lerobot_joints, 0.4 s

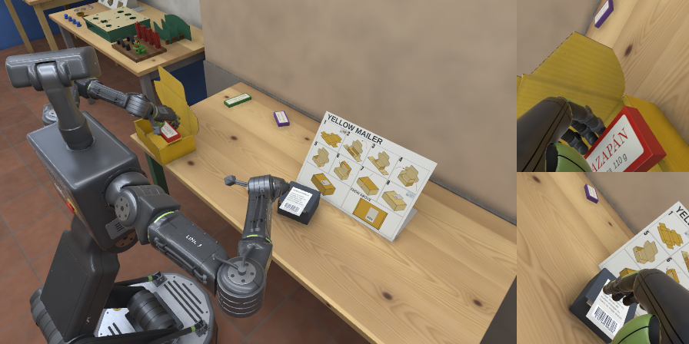R joints -33 92 26 130 72 -45 23, 402 -297 964, 7 3 -100, 90 42 8, 96, tips 15 -12 123, 21 106 124, 4 106 125, -12 107 121, -27 103 103. L joints 81 68 -92 139 36 -88 60, 401 282 943, 6 38 -92, -99 12 -2, 53, tips 15 -12 124, 21 -80 126, 4 -80 125, -12 -75 121, -27 -75 109. Torso joints 416. Base. Camera -150 -805 1808, 51 52 -69, 71 -70 0
{"right_j1.pos": -32.7, "right_j2.pos": 91.7, "right_j3.pos": 26.5, "right_j4.pos": 129.9, "right_j5.pos": 72.0, "right_j6.pos": -44.8, "right_j7.pos": 22.6, "right_grip.pos": 100, "right_thumb_x.pos": 14.8, "right_thumb_y.pos": -12.1, "right_thumb_z.pos": 123.0, "right_index_x.pos": 21.3, "right_index_y.pos": 105.6, "right_index_z.pos": 124.2, "right_middle_x.pos": 4.4, "right_middle_y.pos": 106.1, "right_middle_z.pos": 125.1, "right_ring_x.pos": -12.1, "right_ring_y.pos": 107.1, "right_ring_z.pos": 121.2, "right_little_x.pos": -27.4, "right_little_y.pos": 103.2, "right_little_z.pos": 102.8, "left_j1.pos": 80.9, "left_j2.pos": 67.8, "left_j3.pos": -92.0, "left_j4.pos": 139.2, "left_j5.pos": 36.4, "left_j6.pos": -88.1, "left_j7.pos": 60.0, "left_grip.pos": 55, "left_thumb_x.pos": 14.9, "left_thumb_y.pos": -12.0, "left_thumb_z.pos": 124.5, "left_index_x.pos": 21.2, "left_index_y.pos": -79.6, "left_index_z.pos": 125.6, "left_middle_x.pos": 3.7, "left_middle_y.pos": -80.0, "left_middle_z.pos": 125.5, "left_ring_x.pos": -12.3, "left_ring_y.pos": -75.2, "left_ring_z.pos": 121.5, "left_little_x.pos": -27.5, "left_little_y.pos": -75.2, "left_little_z.pos": 109.0, "t1.pos": 416.3, "forward.pos": 0.0, "left.pos": 0.0, "turn_left.pos": 0.0}

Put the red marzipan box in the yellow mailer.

{"right_j1.pos": -32.7, "right_j2.pos": 91.8, "right_j3.pos": 26.5, "right_j4.pos": 129.9, "right_j5.pos": 72.0, "right_j6.pos": -44.8, "right_j7.pos": 22.6, "right_grip.pos": 100, "right_thumb_x.pos": 15.0, "right_thumb_y.pos": -11.8, "right_thumb_z.pos": 122.7, "right_index_x.pos": 21.2, "right_index_y.pos": 105.9, "right_index_z.pos": 124.4, "right_middle_x.pos": 4.5, "right_middle_y.pos": 106.2, "right_middle_z.pos": 125.0, "right_ring_x.pos": -12.1, "right_ring_y.pos": 107.1, "right_ring_z.pos": 121.3, "right_little_x.pos": -27.7, "right_little_y.pos": 104.8, "right_little_z.pos": 102.5, "left_j1.pos": 78.0, "left_j2.pos": 80.9, "left_j3.pos": -91.7, "left_j4.pos": 132.8, "left_j5.pos": 36.2, "left_j6.pos": -71.8, "left_j7.pos": 49.0, "left_grip.pos": 39, "left_thumb_x.pos": 14.6, "left_thumb_y.pos": -33.1, "left_thumb_z.pos": 121.5, "left_index_x.pos": 20.3, "left_index_y.pos": -68.1, "left_index_z.pos": 124.3, "left_middle_x.pos": 3.9, "left_middle_y.pos": -72.7, "left_middle_z.pos": 124.2, "left_ring_x.pos": -12.2, "left_ring_y.pos": -72.5, "left_ring_z.pos": 121.1, "left_little_x.pos": -27.5, "left_little_y.pos": -75.1, "left_little_z.pos": 109.0, "t1.pos": 416.3, "forward.pos": 0.0, "left.pos": 0.1, "turn_left.pos": 0.0}
